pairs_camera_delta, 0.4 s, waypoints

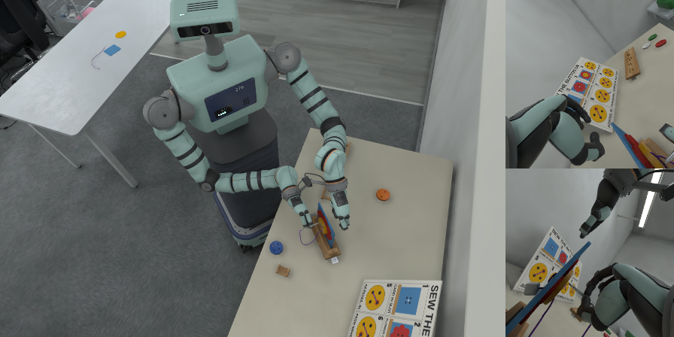R 189 202 1057, 35 93 12, 0 13 -99, 0, tips 16 30 90, 18 42 92, 6 38 52. L 265 164 964, 17 66 73, -26 -68 68, 10, tips 14 -23 91, 15 -56 92, 5 -36 62. Base. Camera 1149, -12 -53 -84

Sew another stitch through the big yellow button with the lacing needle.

R: position x=+3 y=-1 z=+2 rotation rx=+0.4 ry=+1.1 rz=-1.9 grip=+1 thumb thumb_x=+2 thumb_y=+9 thumb_z=-5 index index_x=-1 index_y=-7 index_z=-5 middle middle_x=+0 middle_y=+0 middle_z=+0 | L: position x=+0 y=+0 z=+0 thumb thumb_x=+0 thumb_y=+0 thumb_z=+0 index index_x=+0 index_y=+1 index_z=+0 middle middle_x=+0 middle_y=+0 middle_z=-1 | base forward=+0 left=+0 turn_left=+0.0
